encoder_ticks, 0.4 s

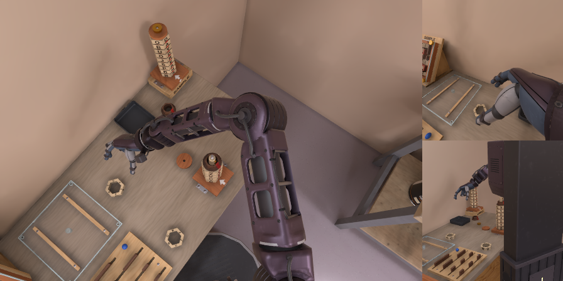R joints 103 19 -136 94 24 7 125, 487 77 259, -35 49 -80, 81 59 0, 72, tips 12 -3 105, 20 81 106, 6 81 105, -8 34 56, -18 33 50. Torso joints 761. Base. Camera 197 -82 1083, 29 -12 -95, -38 -92 0
3224,2263,503,3121,2318,2130,3465,72,12,-3,105,20,81,106,6,81,105,-8,34,56,-18,33,50,761,0,0,2048

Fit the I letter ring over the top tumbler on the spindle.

3159,2140,477,3006,2292,2121,3432,72,12,-3,104,20,82,106,6,81,105,-8,34,56,-18,33,50,761,0,0,2048
